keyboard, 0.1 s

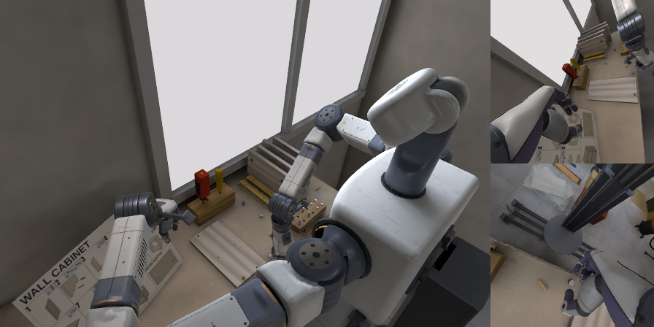R 147 988 724, -30 88 37, 47 47 -74, 24, tips 17 20 106, 16 74 107, 6 44 74, -10 40 66, -22 39 60. L -175 711 566, 0 100 0, -12 0 -99, 26, tips 15 -26 125, 24 -67 125, 6 -67 125, -10 -40 66, -21 -39 60. Base. Camera 1031, 2 64 77, 100 -4 0

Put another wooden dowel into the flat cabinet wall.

R> d6 f1 w5 i1 q3 l2 L> x1
